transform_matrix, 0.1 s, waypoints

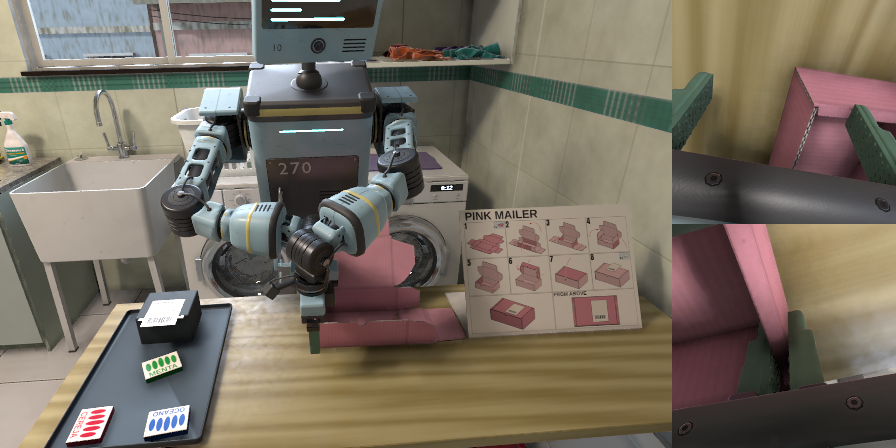R 398 -13 823, -13 -3 -99, -3 -100 3, 8. L 541 -15 859, -17 1 -98, -98 2 17, 100. Base. Camera 1301 -11 1440, -91 6 -40, 7 100 -2
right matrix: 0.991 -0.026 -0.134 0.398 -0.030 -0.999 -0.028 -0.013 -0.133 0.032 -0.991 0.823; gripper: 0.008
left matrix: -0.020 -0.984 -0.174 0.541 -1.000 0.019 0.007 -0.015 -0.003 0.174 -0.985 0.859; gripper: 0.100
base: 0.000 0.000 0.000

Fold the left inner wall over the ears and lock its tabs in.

right matrix: 0.990 -0.024 -0.138 0.399 -0.031 -0.998 -0.054 -0.013 -0.137 0.057 -0.989 0.822; gripper: 0.006
left matrix: -0.017 -0.987 -0.159 0.540 -1.000 0.017 0.006 -0.015 -0.004 0.159 -0.987 0.843
